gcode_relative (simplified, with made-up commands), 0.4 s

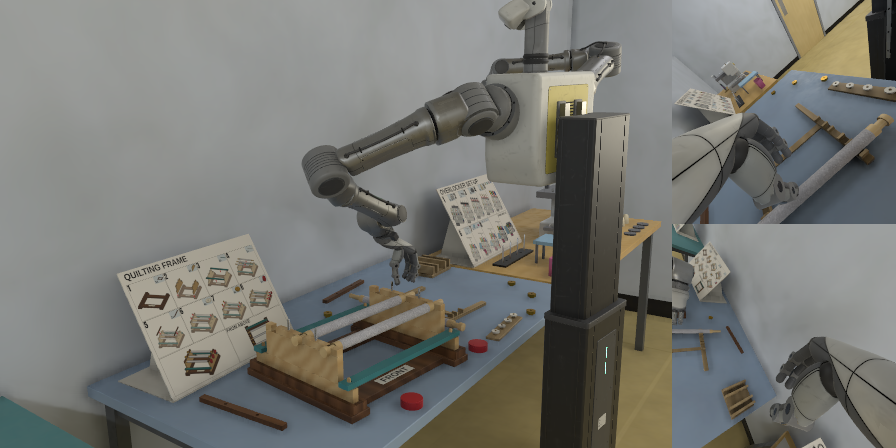R 534 -427 533, -1 0 -100, 77 64 -1, 31, tips 15 27 134, 25 74 136, 6 74 136, -11 74 131. L 399 119 127, -2 1 -100, 12 99 1, 36, tips 14 -24 134, 25 -77 136, 6 -77 135, -12 -77 131. Base. Camera -819 1605 739, 69 -68 -22, -71 -71 -3

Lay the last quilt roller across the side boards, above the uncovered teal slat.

T1 G91 G1 X-0.2 Y0.3 Z0.2 A0.0 B0.0 C0.0 S30.6
T2 G91 G1 X1.1 Y-2.7 Z-47.3 A-0.2 B-0.3 C6.3 S36.5
